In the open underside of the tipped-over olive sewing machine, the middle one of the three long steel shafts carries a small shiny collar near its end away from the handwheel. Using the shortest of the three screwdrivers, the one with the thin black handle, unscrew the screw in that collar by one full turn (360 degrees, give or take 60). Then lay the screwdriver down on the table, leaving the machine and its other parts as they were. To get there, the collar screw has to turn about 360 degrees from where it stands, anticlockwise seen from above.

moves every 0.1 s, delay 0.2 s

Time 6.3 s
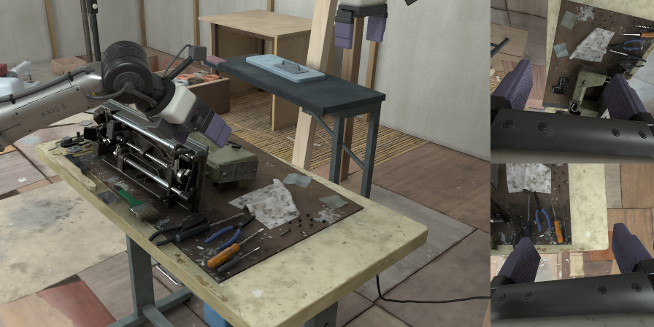C525 R482586458558572537569481430094e377574432 L561559522500600500424500435094e532522598

R490503506507502507500
R494502504504501505500
R497501502502500503500
hold
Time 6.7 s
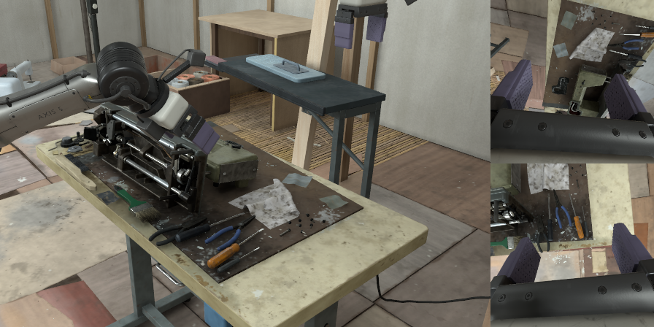C525 R477588461551574544567498426094e375574434 L561559522500600500424500435094e532522598

hold
L495507496500504500460
L488515491500509500460
L481523485500514500460
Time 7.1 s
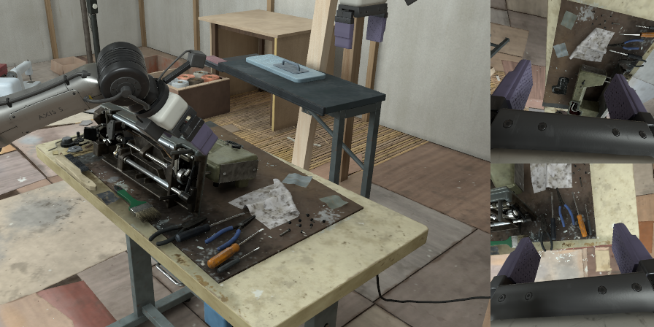C525 R477588462550574545567500426094e375574434 L561559522500600500423500436094e532522598

L478528482500517500500
L476530480500518500460
L475531480500518500460
L476531480500518500460
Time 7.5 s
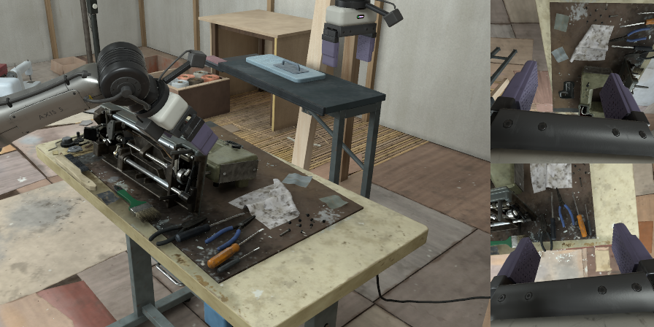C525 R477588461550574545567500426094e375574434 L553570516500600500412500453077e531528595

L476530480499518500460
L476530480499519500467
L476530481500519500500
L476530481500518500500
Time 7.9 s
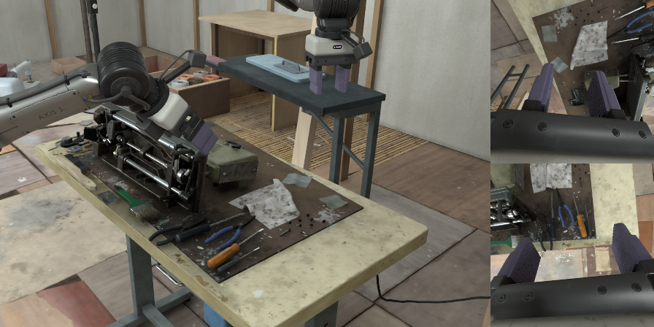C525 R477588461550574545567500426094e375574434 L542582507500600500402500478041e529537589

L475530480500518500500
L475530480500518500500
L476531480500518500500
L476530481500518500500
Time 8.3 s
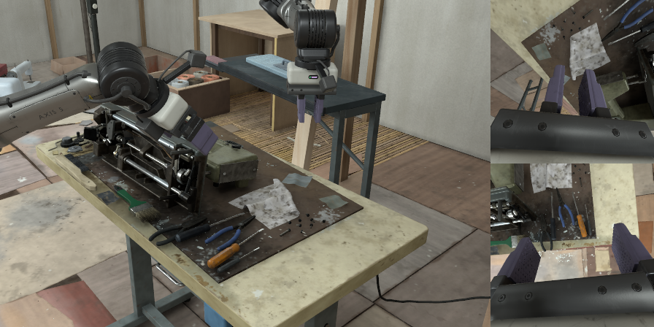C525 R477588462550574545567500426094e375574434 L532595499500600500400500505022e526546581

L476530481500519500500
L475530480500519500500
L476531480499518500500
L475531481499518500500
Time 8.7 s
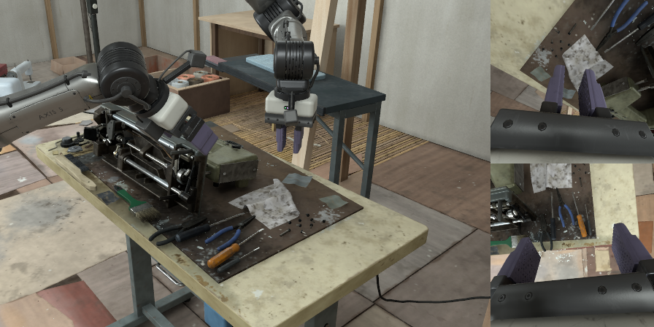C525 R477588461550574545567500426094e375574434 L522608491500600501405500532022e522554573

L476530481500518500500
L476529480500518500500
L477529481500518500500
L480525484500515500500
